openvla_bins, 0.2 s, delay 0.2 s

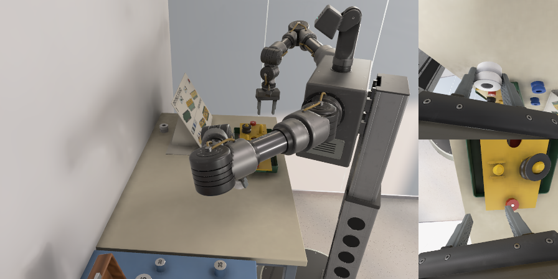R 289 -140 1684, 0 87 49, -100 4 -7, 62. L 111 155 1226, 32 57 76, -76 -32 56, 45. Base. Camera 838, 0 -87 -49

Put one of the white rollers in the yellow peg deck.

128 128 128 128 128 128 144 137 107 154 128 128 128 82 128 128 128
